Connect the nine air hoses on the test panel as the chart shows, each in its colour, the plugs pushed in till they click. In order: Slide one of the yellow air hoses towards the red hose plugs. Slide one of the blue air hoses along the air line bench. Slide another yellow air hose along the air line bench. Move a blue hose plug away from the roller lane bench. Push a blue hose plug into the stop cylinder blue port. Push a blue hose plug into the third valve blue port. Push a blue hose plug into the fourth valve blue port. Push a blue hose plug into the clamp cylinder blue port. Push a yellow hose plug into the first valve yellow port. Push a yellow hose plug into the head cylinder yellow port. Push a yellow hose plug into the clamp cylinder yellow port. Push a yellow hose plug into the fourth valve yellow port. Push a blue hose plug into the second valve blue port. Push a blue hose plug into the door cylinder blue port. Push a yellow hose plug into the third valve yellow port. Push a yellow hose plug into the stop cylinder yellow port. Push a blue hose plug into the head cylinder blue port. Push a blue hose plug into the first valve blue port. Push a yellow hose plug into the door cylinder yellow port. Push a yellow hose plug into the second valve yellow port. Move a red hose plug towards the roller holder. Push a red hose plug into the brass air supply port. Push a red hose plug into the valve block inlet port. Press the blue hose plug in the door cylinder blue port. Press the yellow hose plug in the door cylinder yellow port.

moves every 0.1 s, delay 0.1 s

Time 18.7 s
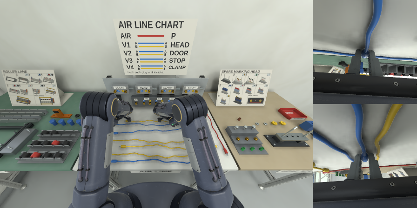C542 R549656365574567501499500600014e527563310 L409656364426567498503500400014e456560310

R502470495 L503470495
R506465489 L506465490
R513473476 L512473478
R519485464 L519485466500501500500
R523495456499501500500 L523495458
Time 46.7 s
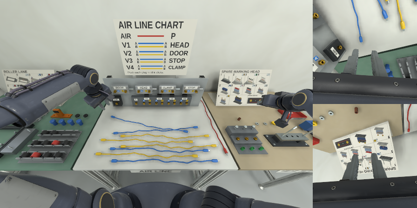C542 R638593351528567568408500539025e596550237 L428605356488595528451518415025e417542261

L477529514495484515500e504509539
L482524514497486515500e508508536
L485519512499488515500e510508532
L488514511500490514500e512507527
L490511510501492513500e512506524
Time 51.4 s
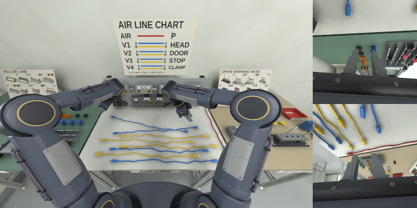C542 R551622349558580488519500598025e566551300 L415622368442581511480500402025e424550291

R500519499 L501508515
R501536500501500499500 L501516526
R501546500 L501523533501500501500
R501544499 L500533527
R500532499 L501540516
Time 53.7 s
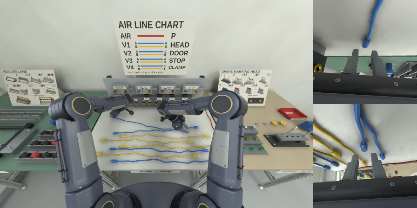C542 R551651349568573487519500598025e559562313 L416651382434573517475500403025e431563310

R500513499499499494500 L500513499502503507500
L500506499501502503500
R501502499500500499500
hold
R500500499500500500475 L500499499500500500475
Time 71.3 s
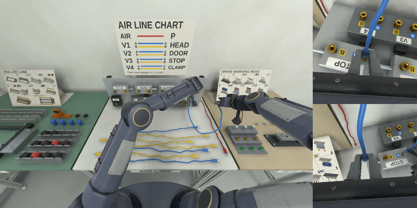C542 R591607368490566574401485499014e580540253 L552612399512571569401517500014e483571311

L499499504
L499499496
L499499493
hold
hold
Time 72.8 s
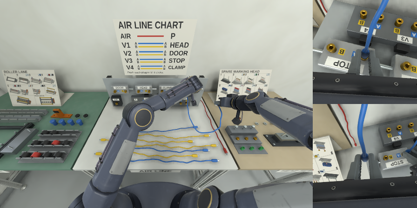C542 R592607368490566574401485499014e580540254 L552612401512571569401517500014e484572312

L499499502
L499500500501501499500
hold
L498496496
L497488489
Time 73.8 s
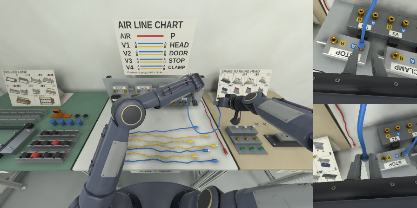C542 R588607367490566574401485500014e579540252 L547603391510570570402518497025e476561306

R446503494500500498500 L442502482498492500500
R445503494 L441503482498491500500
R445504494500500499500 L442503482498492501500
R446504494 L443503481498492501500e464485481
R447504495500500499500 L444502482498492500500
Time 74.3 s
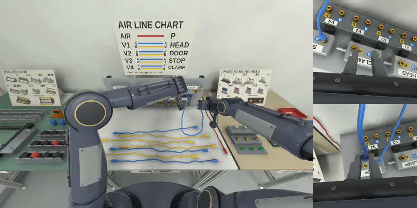C542 R562609365491567574401488499014e578539250 L520603381500572570403517483025e456548295

R446505495500500499500 L442502482498491500500
R451506499500500498500 L443502482499492500500
R455510503e511508540 L442503481499491500500
R462513509e510511547 L442502480498492500500
R471517514501500500500 L445502481498492501500
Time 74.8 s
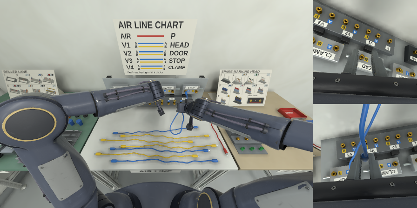C542 R536613364493567574400491499014e582542263 L491604372491573568407517469025e439542282

R477521520 L454502485499493501500
R483525526 L465502488499494500500
R490529531 L481500493499497500500
R494532534
R497533536
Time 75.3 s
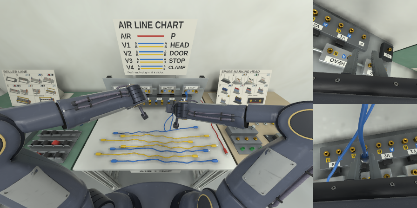C542 R526625376493567574400491499014e583550288 L470605365484574565410516459025e430540270

R498531535
R498526529 L500499499
R499519521
R500510511
hold
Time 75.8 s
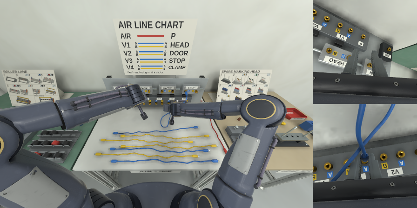C542 R524640392493567574400491499014e581561306 L470605364483575565410516459025e430540270

hold
R500499499
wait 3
L500500500
hold
R500499499500501499500
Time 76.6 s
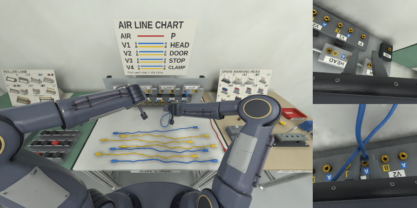C542 R524641393493567574400491499014e580562307 L470606365483575565410516459025e430540270

hold
R499499499500500500500
hold
hold
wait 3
R501499501502500500500
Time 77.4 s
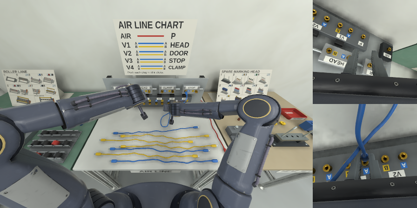C542 R524641393494567574400491499014e580562307 L470606365483575565410516459025e430540270

R501499502504500500500
R501500502505499500500
R501499503504499500500
R501499503503500500500
R501499505
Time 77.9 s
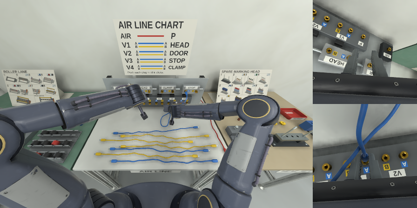C542 R524641394493563578400491498014e581563307 L470606365483575565410516459025e430540270

R500499508
R500499513
R500499516
R500499517
R500500515
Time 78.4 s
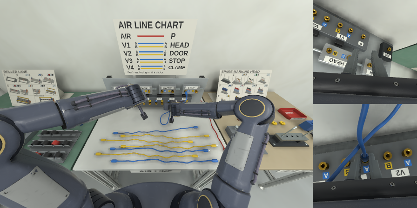C542 R524641399493562578400491498014e580565310 L470605365483575565410516459025e430540271

R500500510
R500499502
R500499495
R500499494
R500499494
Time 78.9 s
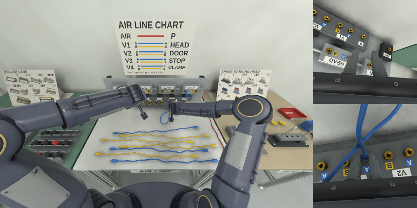C542 R525641400493562578400491498014e580565310 L470606365483575564410516459025e430540270

hold
hold
R499499501
R500499507
R500499508
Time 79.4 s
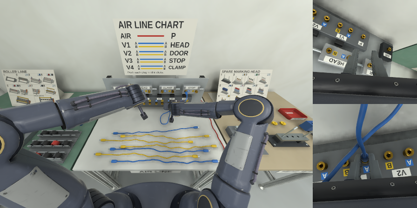C542 R525641400493561579400491498014e580565310 L470605364483575565410516459025e430540270

hold
R500499505501500500500
R500499503501500500511
hold
R500499503
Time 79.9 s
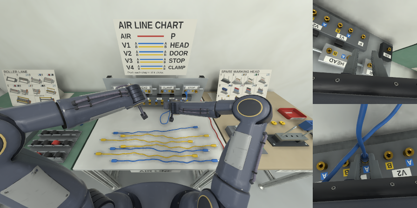C542 R524641401493563578400491498014e579565310 L470606365483575565410516459025e430540271

hold
hold
hold
R500498496
R501494491 L497500497500497500500
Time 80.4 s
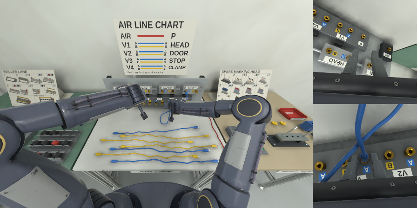C542 R525641401493562578400491498025e579565310 L470606365483575564410516459025e430540270

R501487484 L492501496499493500500
R502477472 L486503494498488500500
R503470463 L482504492498485500500
R504468459500502500500 L479505491498482500500
R504470461499505500500 L478506491497481500500
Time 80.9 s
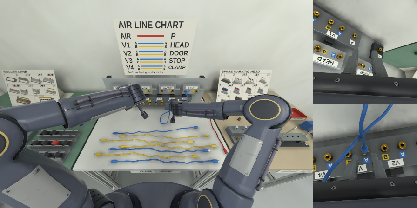C542 R525633391493562578400491498025e581557301 L465607363474576560417515446025e431540271

R504474465498508501500 L479506491497481500500
R505476469497512501500 L479505490497481501500
R505479472497516501500 L479505490497481501500
R505483476496518501500 L480505490497481500500
R507485479496519501500e495496497 L479506490497481500500
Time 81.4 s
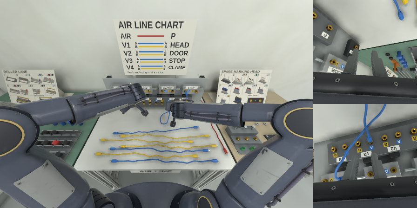C542 R528619374505564577402490515025e580547285 L454610358456578544440511421025e433540275

R510487481496519501500 L479506490498481500500
R514491483496520502500 L480505489498481501500
R517493486496520502500 L480505489497481501500
R521496489496520501500 L480505489497481500500
R524498492496519501500 L480505489497481500500
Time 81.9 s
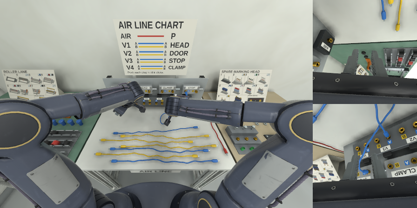C542 R534614365528570566413489548025e577546284 L444613353444580523471507405025e435541278

R526501494496519501500 L481505489497481500500
R528502495496519501500 L482506490497482500500
R529503496496519501500 L484510490498483500500
R529503495496520502500 L485517491498485501500
R528503495496519502500 L489526493499489501500
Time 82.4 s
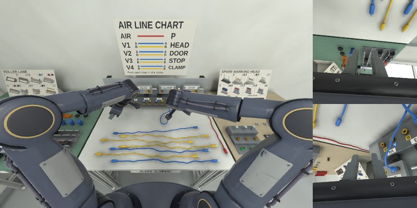C542 R548615362546575548434492575025e577546285 L434617348441581499503502400025e435543283

R528502496497519501500 L493534495499493500500e500509517
R528502495497519501500 L497543497499496500500e500511521
R527503495496519501500 L499548499
R526507495496518501500 L500542499
R522513496497515501500 L500529499
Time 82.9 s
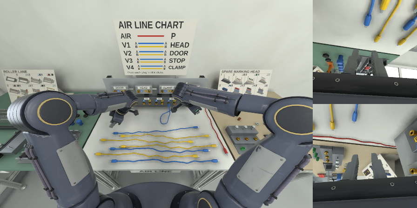C542 R562616360557579525464497593025e578548288 L431636346441580490516500401025e436547292

R517523496498511501500e505510514 L500515498
R511533497499508501500
R506544498499505500500
R502547499 L500499500
R500542499
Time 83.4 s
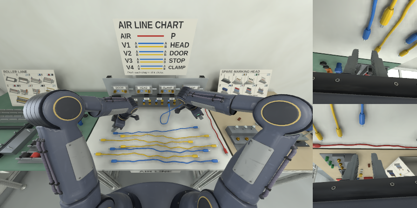C542 R570630359559580510483500598025e579553295 L430644346441580491516500401025e437549296

R500532499
R499516499
hold
hold
hold
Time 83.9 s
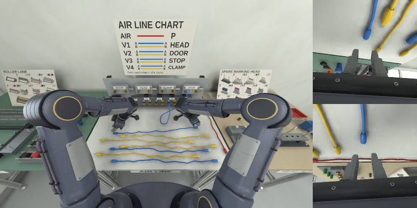C542 R570644359559580510483500599025e579557301 L430644346441580491515500401025e437549296

R500499499
hold
R501499499
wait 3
R499507499501501496500 L501507499500502503500
R498516499502503492500e492513520 L501515498500505507500
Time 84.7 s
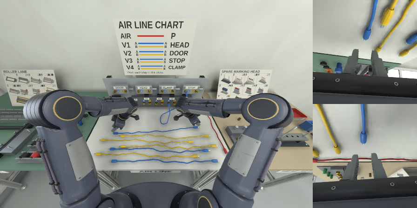C542 R570644359559580510483500598025e579557301 L430644346441580491515500401025e437549296

R498524499502504489500 L501523498499507511500
R499524498502504488500 L501525499499507512500
R500519498501503490500 L501521499499505510500
R500512499501502494500 L499513499500503506500
R500506499 L499506499500502503500
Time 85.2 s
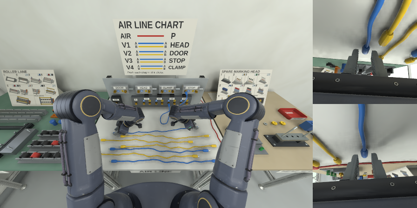C542 R570655358572569508488500599025e572564312 L431655346428569496506500400025e446555305

R500501499500501499500
R500499499
R500499499500500500475 L500499499500500500475
hold
hold
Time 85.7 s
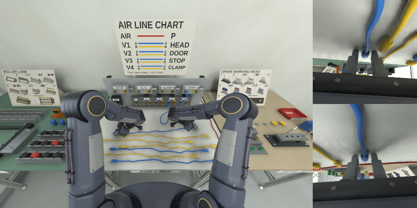C542 R570656359574567508490500599025e571566314 L431656346426567497504500400025e447556306

hold
hold
hold
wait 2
R499492500500498500500 L500492500500502500500
R497483499500495500500 L502482500501506500500
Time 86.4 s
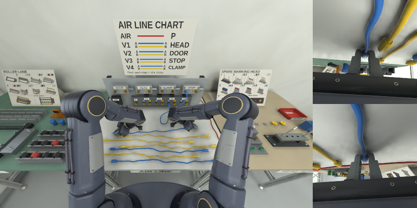C542 R570656358574567508490500599014e571566314 L431656346426567497504500400014e447556306

R495470497501490501500 L504470499501510499500
R493462493501487501500 L506463497501514499500
R489457485501484501500e510472463 L508460494501517499500
R486460478501482500500 L510463490502518499500
R485461474501481500500 L512464488502518499500
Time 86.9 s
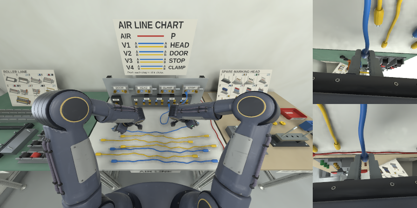C542 R567641356570568522472499596014e574555302 L433642345428568512484501401014e443547293

R484462474500482501500 L512465487501518499500
R482462476500482501500 L513465488501519499500
R481466482501482501500 L513467490501519499500
R477470491501481501500 L514470494502519499500
R474473499500482501500 L515473498502519498500
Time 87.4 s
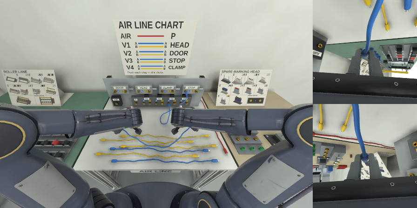C542 R558622344558568545441497581014e578543277 L440624340438569538452505412014e433539271

R470477509500482501500 L516478503501519498500
R468481518501482501500 L517481508501519498500
R464486527501482501500 L518486513502519499500
R461488534501482501500 L519489517502519499500
R460489538501482501500 L520493521501519499500
